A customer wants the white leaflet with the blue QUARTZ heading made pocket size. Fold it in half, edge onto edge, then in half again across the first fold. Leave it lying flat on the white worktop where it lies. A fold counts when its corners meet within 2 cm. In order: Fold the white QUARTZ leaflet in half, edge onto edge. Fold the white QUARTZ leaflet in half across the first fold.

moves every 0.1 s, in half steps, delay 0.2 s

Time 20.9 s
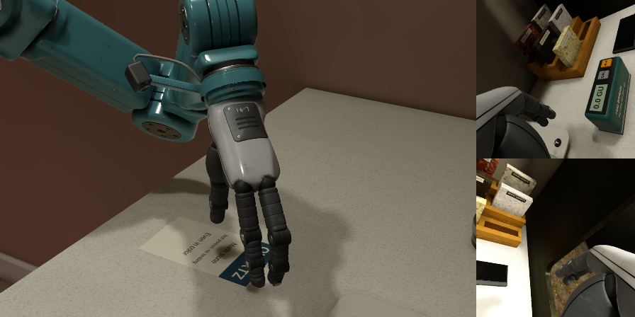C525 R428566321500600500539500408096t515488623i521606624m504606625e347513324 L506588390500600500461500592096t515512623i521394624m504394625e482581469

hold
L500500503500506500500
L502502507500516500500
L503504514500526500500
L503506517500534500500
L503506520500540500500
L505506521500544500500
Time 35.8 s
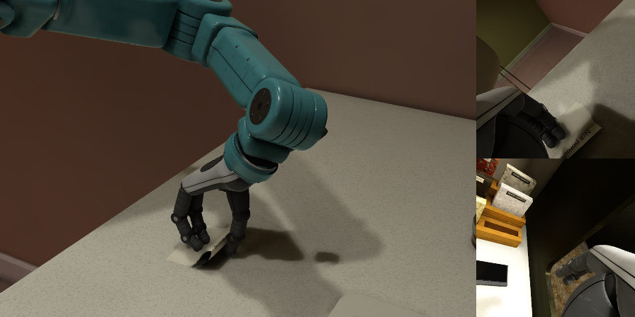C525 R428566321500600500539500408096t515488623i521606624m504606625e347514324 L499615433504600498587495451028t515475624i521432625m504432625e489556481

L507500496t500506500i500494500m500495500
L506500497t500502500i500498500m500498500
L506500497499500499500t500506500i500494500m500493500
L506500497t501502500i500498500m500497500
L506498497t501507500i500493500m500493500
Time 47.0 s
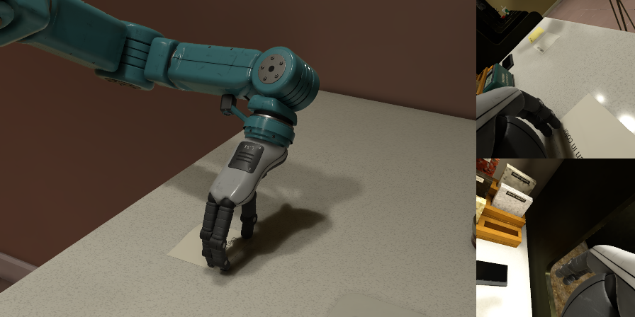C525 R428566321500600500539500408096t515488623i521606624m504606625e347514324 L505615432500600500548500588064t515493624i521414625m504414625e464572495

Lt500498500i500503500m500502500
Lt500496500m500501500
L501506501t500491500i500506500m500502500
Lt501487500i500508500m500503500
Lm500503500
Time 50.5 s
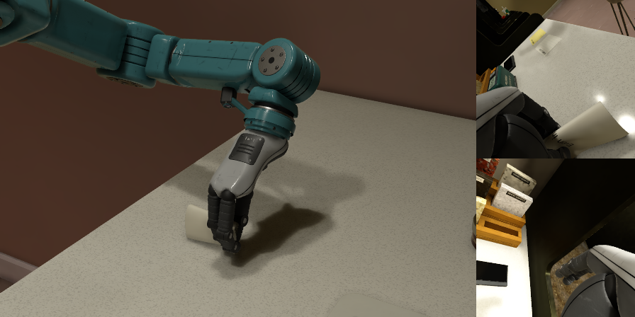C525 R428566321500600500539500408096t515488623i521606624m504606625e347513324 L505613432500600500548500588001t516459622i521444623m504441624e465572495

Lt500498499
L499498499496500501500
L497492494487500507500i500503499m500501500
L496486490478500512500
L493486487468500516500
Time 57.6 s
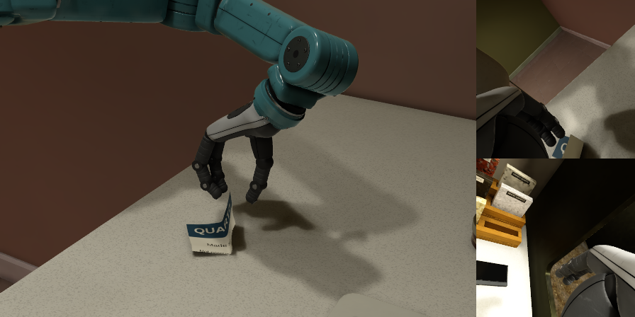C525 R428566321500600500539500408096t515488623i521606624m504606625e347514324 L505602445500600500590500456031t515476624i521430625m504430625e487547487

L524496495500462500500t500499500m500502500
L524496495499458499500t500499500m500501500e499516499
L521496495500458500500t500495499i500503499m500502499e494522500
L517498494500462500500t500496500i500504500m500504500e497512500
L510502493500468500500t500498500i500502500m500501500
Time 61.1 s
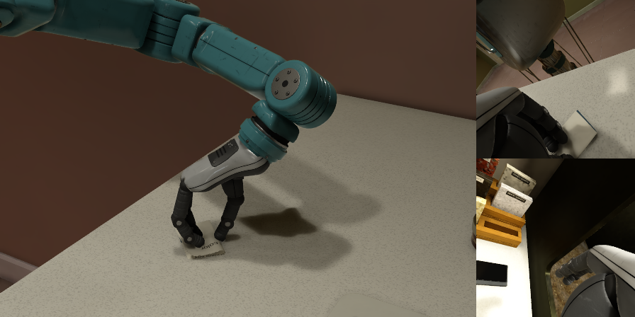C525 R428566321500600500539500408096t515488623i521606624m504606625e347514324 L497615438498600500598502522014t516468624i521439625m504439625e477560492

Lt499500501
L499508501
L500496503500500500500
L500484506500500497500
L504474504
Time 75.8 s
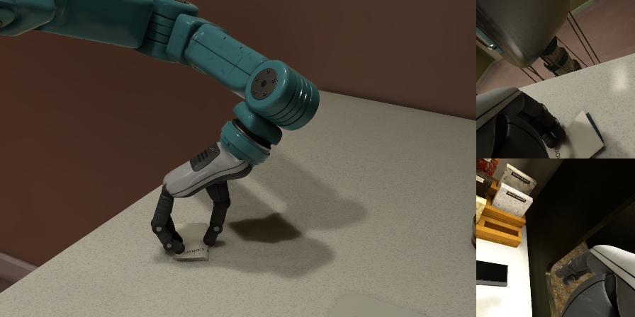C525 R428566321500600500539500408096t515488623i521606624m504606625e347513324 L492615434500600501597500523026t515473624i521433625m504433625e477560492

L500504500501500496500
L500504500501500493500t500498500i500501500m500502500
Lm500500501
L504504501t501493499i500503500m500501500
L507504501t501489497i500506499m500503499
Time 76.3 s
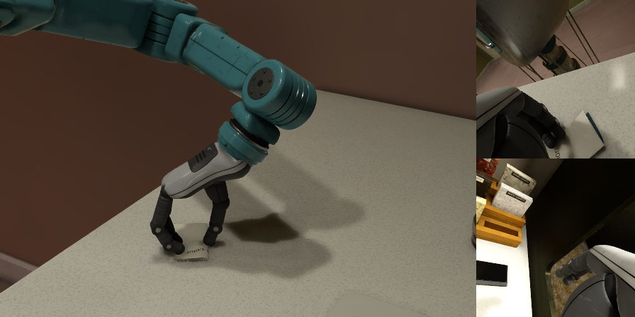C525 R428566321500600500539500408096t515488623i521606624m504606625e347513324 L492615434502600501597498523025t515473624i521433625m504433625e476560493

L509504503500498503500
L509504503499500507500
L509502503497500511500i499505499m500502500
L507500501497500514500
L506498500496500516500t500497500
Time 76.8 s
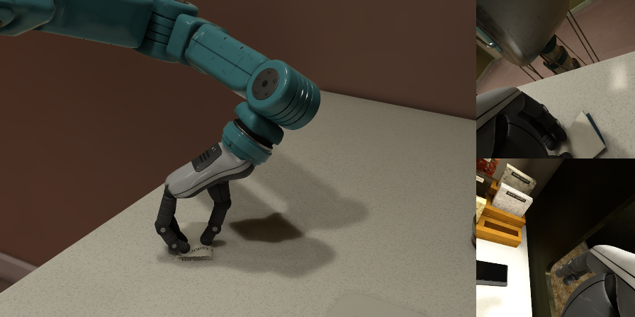C525 R428566321500600500539500408096t515488623i521606624m504606625e347513324 L493615435499600500597501523013t516465622i521437625m504436624e477560492

L501498499497500511500i500501500m500501500
L499500501499500507500t500498500i500502500m500502500
L499500501t500498500
L500500500m500502500
Lt500500501
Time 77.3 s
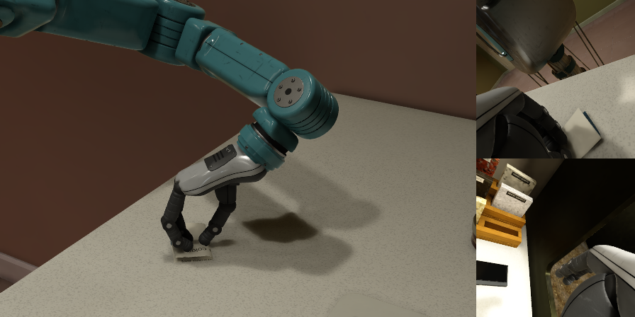C525 R428566321500600500539500408096t515488623i521606624m504606625e347513324 L493615435489599498597511523006t516461622i520441624m504438624e479560490

Lt499502501i500499500
L500498500t499503501
L507488501501500496500t499505501i501497501m500499501
L514478503503500491500t500507502i501496502m500497501
L516474504503500491500t500510502i500494502m500495501
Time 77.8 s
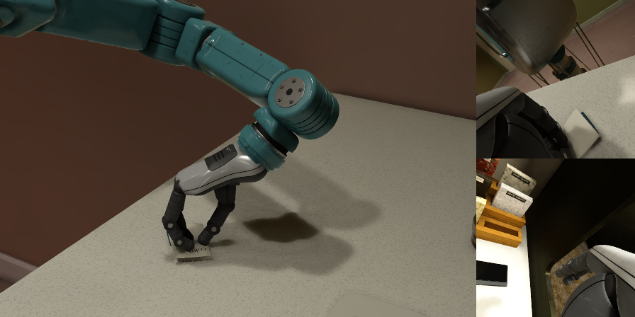C525 R428566321500600500539500408096t515488623i521606624m504606625e347513324 L493615435489599498597511523005t516461622i520441624m504440624e479560490

L513474504501500493500t500507501i500496500m500497500
L509476503t500506500i500495500m500495500
L504478501501498496500t500502500i500499500m500499500
L500482500501490496500t500504500i500496500m500496500
L497488500501480496500i500498500m500498500
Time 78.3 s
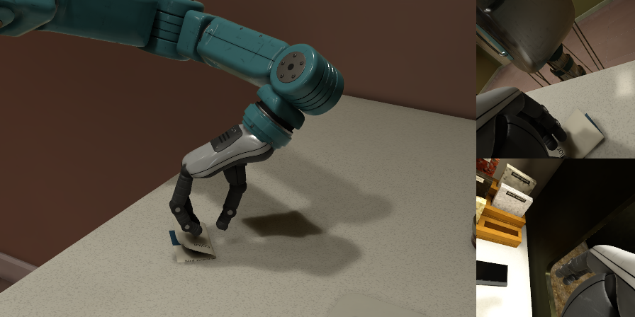C525 R428566321500600500539500408096t515488623i521606624m504606625e347513324 L497609436495600499597505523021t515471624i521435625m504435625e479559491

L493490499500466497500t500504500i500496500m500496500
L490490499500452497500t500502500i500498500m500498500e461510526
L492492500501446499500t500503500i500497500m500497500
L493496502501446499500e451526522
L496500501501446499500t500503500i500498500m500498500
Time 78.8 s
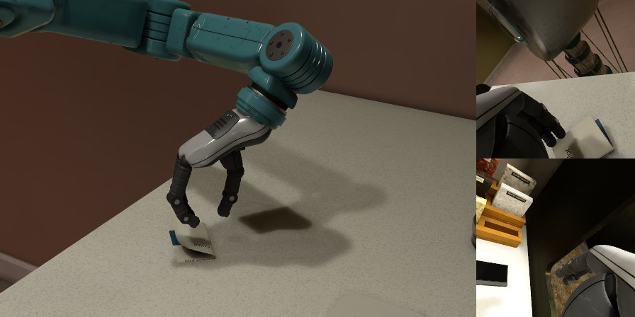C525 R428566321500600500539500408096t515488623i521606624m504606625e347513324 L496605435499600500586501551030t515476624i521430625m504430625e471561496

L499502501500446500500i500498500m500498500e448534513
L500502503500444500500t500502500
L499502501500440500500t500502500i500498500m500498500e441550501
L499502501500438500500
L500504500499438501500t500502500i500498500m500498500
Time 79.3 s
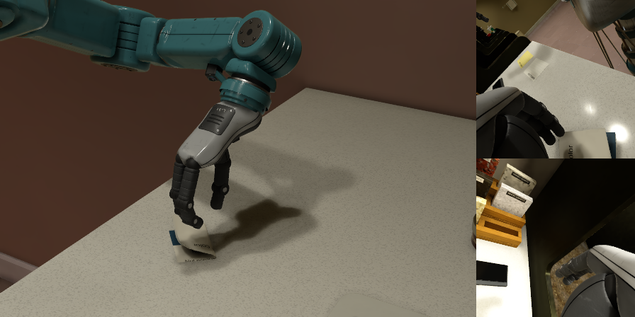C525 R428566321500600500539500408096t515488623i521606624m504606625e347513324 L495605436500600500555500584036t515479624i521428625m504428625e460568500

L501504501500440500500
L500504503500444500500t500502500i500498500m500498500
L500504500499450499500i500499500m500499500
L500504500499456499500t500502500i500499500m500499500
L500504500500466500500i500499500m500499500
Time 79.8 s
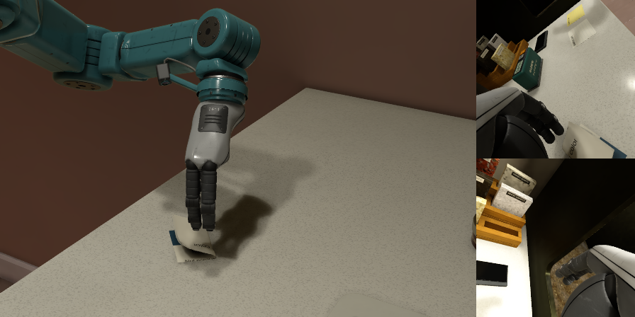C525 R428566321500600500539500408096t515488623i521606624m504606625e347514324 L495606436499600500498500600041t515481624i521425625m504425625e442577501

L500504500500476500500
L500502500500488500500
hold
hold
hold
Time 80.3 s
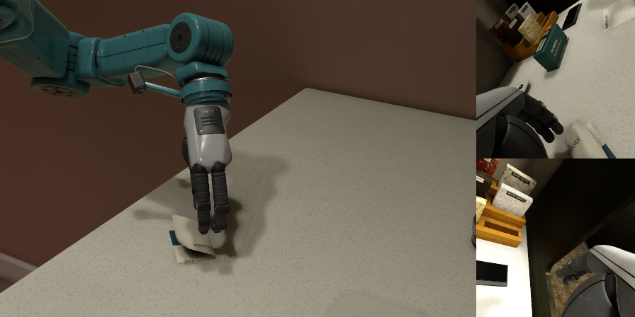C525 R428566321500600500539500408096t515488623i521606624m504606625e347514324 L495606436500600500474500597044t515483624i521424625m504424625e437578500

L501510501500496500500t501501500i500499500m500499500
L503518503501494501500t501502500i500498500
L503524503501492501500m500499500e489516489
L501528501t500501500i500499500m500499500e486516489
L500528500500496500500
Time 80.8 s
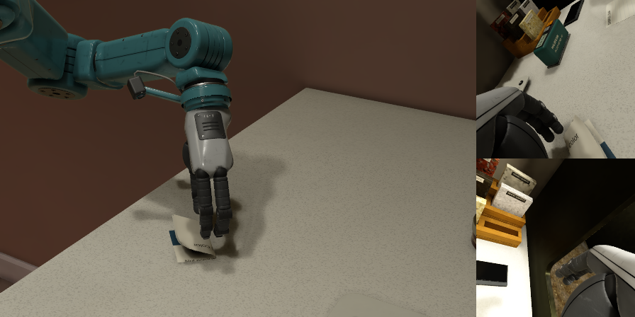C525 R428566321500600500539500408096t515488623i521606624m504606625e347513324 L496610437499600500471500596046t515484624i521422625m504423625e435580499

L496526499
L496520499
L497514500
L500508500
L500508500
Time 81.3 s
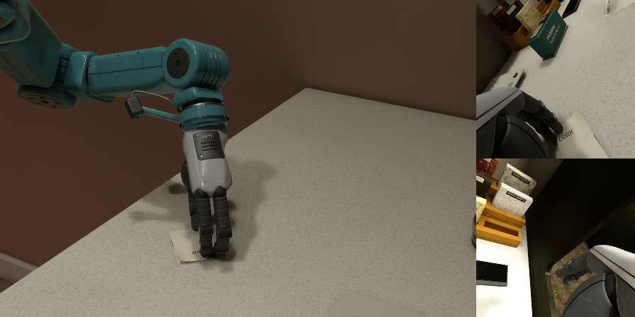C525 R428566321500600500539500408096t515488623i521606624m504606625e347513324 L495615437499600500469500595047t515484624i521422625m504422625e433582498

hold
hold
L501498501
L501488501
L503480503
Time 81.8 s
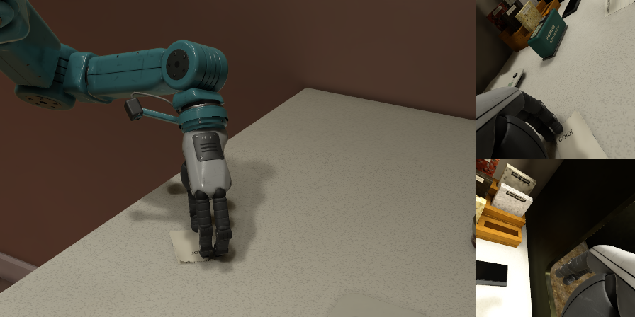C525 R428566321500600500539500408096t515488623i521606624m504606625e347513324 L495615436499600500469500595047t515485624i521423625m504422625e432582498

L504478501
L504480501
L504484501
hold
hold
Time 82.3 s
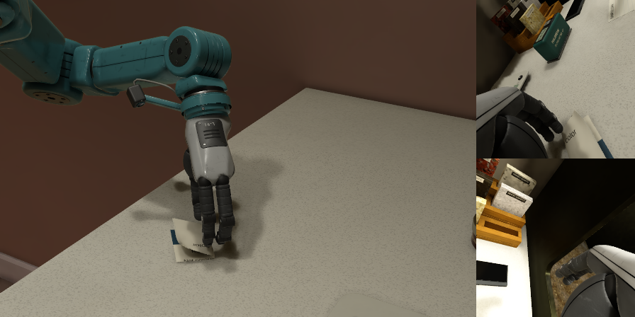C525 R428566321500600500539500408096t515488623i521606624m504606625e347513324 L496610437499600500469500595047t515484624i521422625m504422625e435580499

hold
L500508500500504500500
L499518499500508500500
L496522499500508500500
L496522499
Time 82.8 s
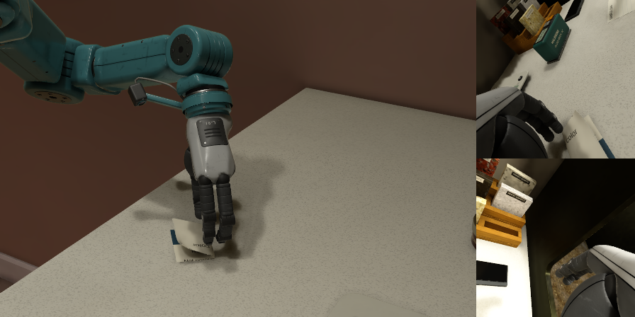C525 R428566321500600500539500408096t515488623i521606624m504606625e347513324 L496612437499600500472500596047t515484624i521422625m504422625e435580499

L496518499
L497514500
L500508500
L500508500
Lt500497500i500502500m500502500
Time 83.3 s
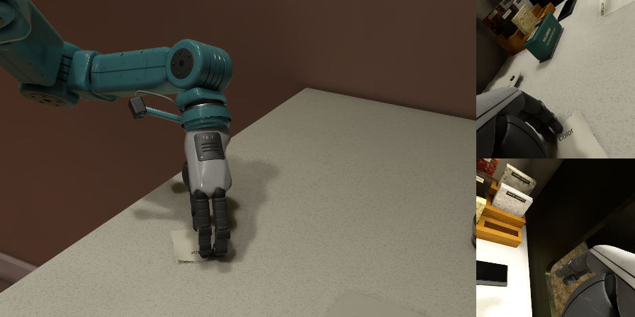C525 R428566321500600500539500408096t515488623i521606624m504606625e347513324 L495615437499600500473500596047t515484624i521422625m504422625e434581498

Lt500496500
Lt501492499i500504499m500503499
Lt501488498i500507499m500503499
hold
Lt501490499i500507500m500502500
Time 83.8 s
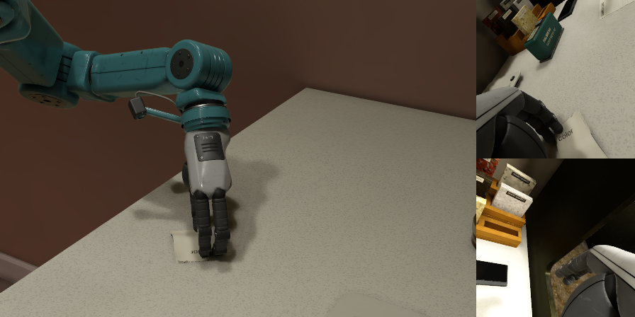C525 R428566321500600500539500408096t515488623i521606624m504606625e347513324 L495615436499600500473500596042t515482624i521424625m504425625e434582498

L500506503t500493500i500506500m500502500
Li500506500m500503500
Lt500495500i500506500m500504500
Lt500495499i499506499m500504500
L500504503t500494499i499506499m500504500
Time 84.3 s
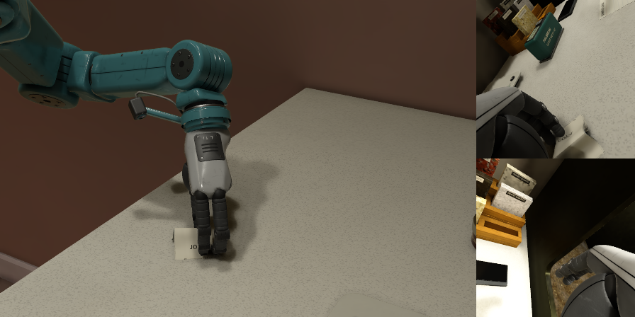C525 R428566321500600500539500408096t515488623i521606624m504606625e347513324 L495615436499600500473500596028t516472623i521430625m504429624e434582498

hold
L499498501t500499500i500502500m500501500
L500492500t500506501i500498500m500497500
L501484501t500512502i500493501m500493501
L501476501t500509502i500496501m500496501
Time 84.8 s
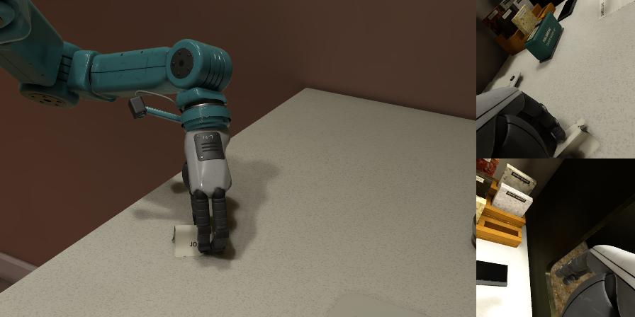C525 R428566321500600500539500408096t515488623i521606624m504606625e347513324 L495615437499600500473500596023t516470623i521433625m504432624e434581498

L503472500t500511501i500492501m500493501
L504470501t500506500m500495500
L504478501
L503488500
hold
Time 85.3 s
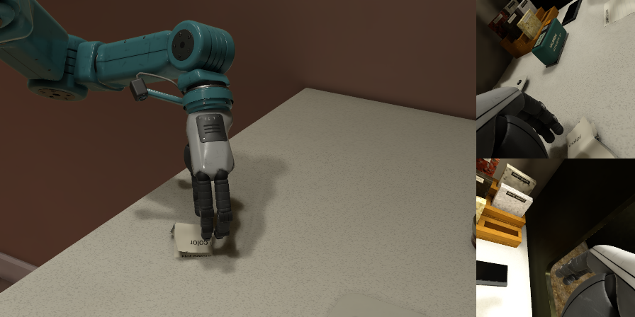C525 R428566321500600500539500408096t515488623i521606624m504606625e347513324 L496608437499600500473500596045t515483625i521423626m504423625e437579500

L500498500
hold
hold
L490496510
L478492520503500500500
L469490526504500501500
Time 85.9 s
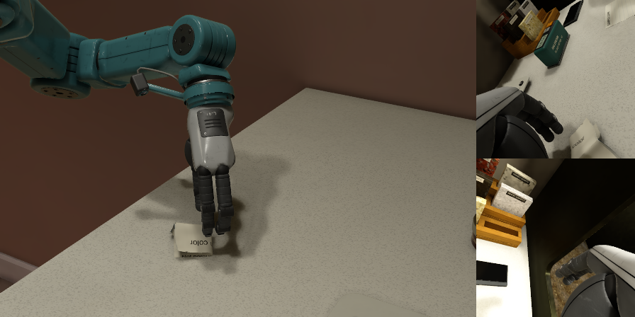C525 R428566321500600500539500408096t515488623i521606624m504606625e347513324 L496607437499600500473500596046t515483624i521423626m504423625e436578500

L469494526504500501500e465508496
L475504526504500501500e466524484
L480512520504500501500e472518486
L489516511
L494518503
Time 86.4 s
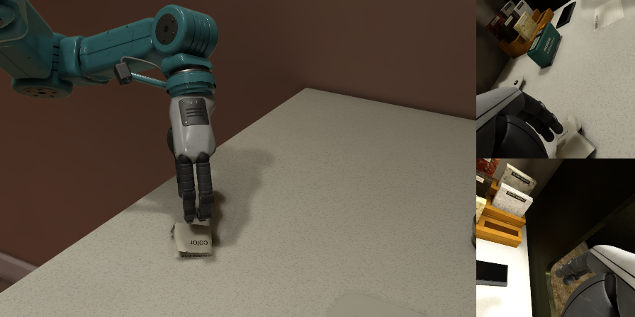C525 R428566321500600500539500408096t515488623i521606624m504606625e347513324 L489606443499600503473497596046t515484624i521423626m504423625e429580500

L499518499
L501518499
L501518499
L500518500
L500514500
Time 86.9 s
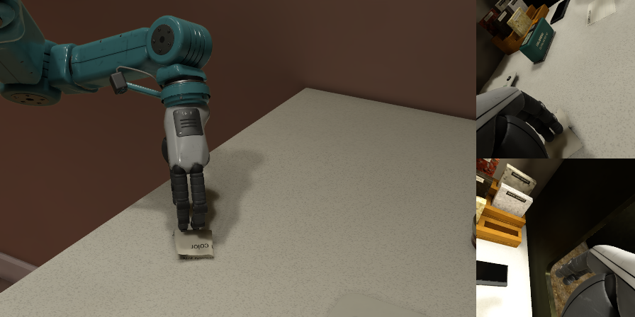C525 R428566321500600500539500408096t515488623i521606624m504606625e347513324 L488611445498600504473495596046t515484624i521423626m504423625e425582498

L501512499
hold
L500502500
hold
hold
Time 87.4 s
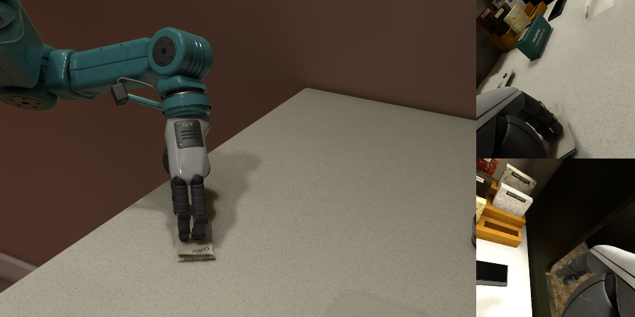C525 R428566321500600500539500408096t515488623i521606624m504606625e347513324 L488614444498600504473495596046t515484624i521423626m504423625e424582497

L500496500
L500492500
L500486500
L500482500t500502500i500499500m500498500
L504474504
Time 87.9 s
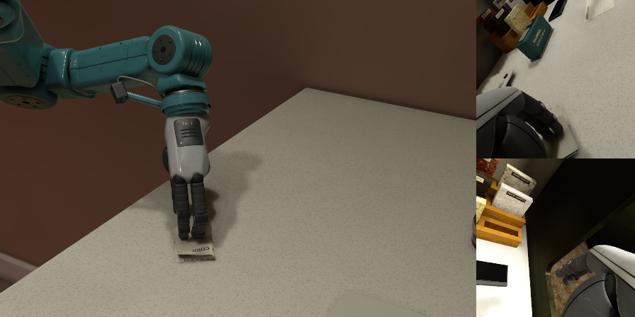C525 R428566321500600500539500408096t515488623i521606624m504606625e347513324 L488613444498600504473495596046t515484624i521423626m504423625e425582498

L509466511497500500500
L510464513496500499500t500502500i500498500m500498500
L510470513496500499500
L506482508
hold
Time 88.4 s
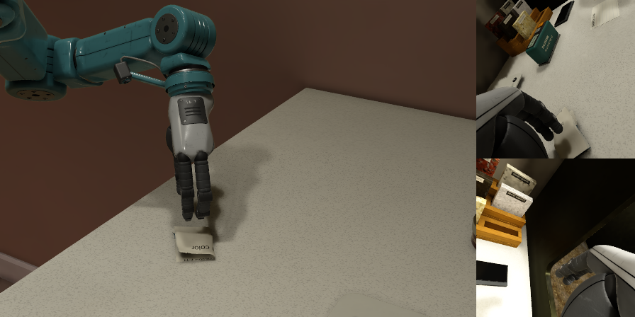C525 R428566321500600500539500408096t515488623i521606624m504606625e347513324 L490605446499600502473497596050t515486624i521421626m504420625e428579500

hold
hold
L511490497499500499500t500504500i500496500m500497500
L520476494t500502500i500497500m500498500
L528466491t500506500i500494500m500494500
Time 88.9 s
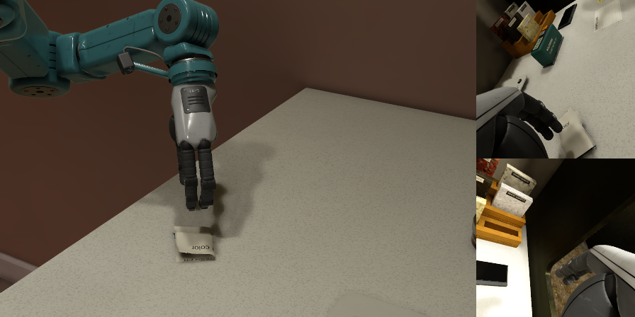C525 R428566321500600500539500408096t515488623i521606624m504606625e347513324 L490603447499600502473498596052t515486624i521420626m504420625e428578500

L532460490t500502500i500498500m500498500
L538456490497500500500t500507500i500493500m500493500
L538454490t500503500i500498500m500498500
L537456491t500508500i500493500m500493500
L532460490t500503500i500497499m500497500
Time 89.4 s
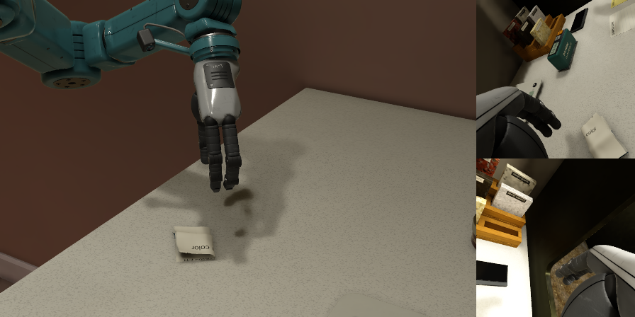C525 R428566321500600500539500408096t515488623i521606624m504606625e347513324 L500592444499600500473500596067t515494625i521412626m504412625e442574502

L525470491t500508500i500492499m500492500
L518480495
L510488498i500496500
hold
hold
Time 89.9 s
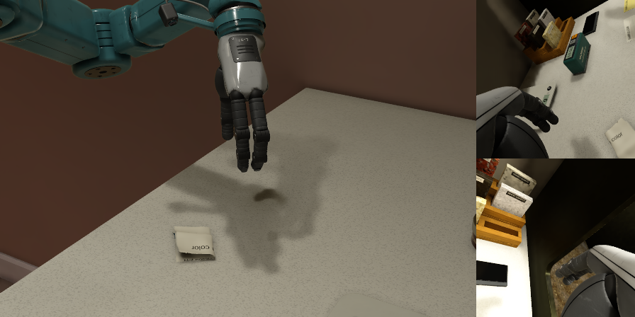C525 R428566321500600500539500408096t515488623i521606624m504606625e347513324 L506585442499600500473500596083t515502625i521404625m504404625e452570502

hold
hold
hold
hold
hold
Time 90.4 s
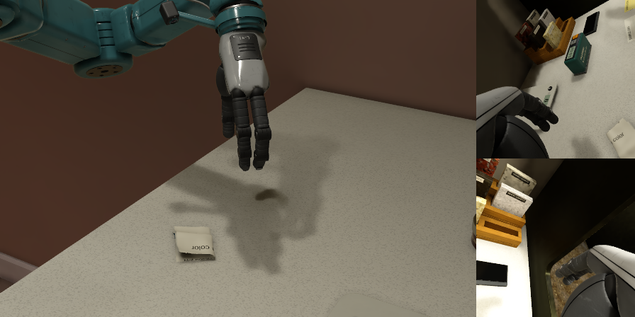C525 R428566321500600500539500408096t515488623i521606624m504606625e347513324 L506585442499600500473500596084t515503625i521404625m504404625e452570502

hold
hold
hold
hold
hold
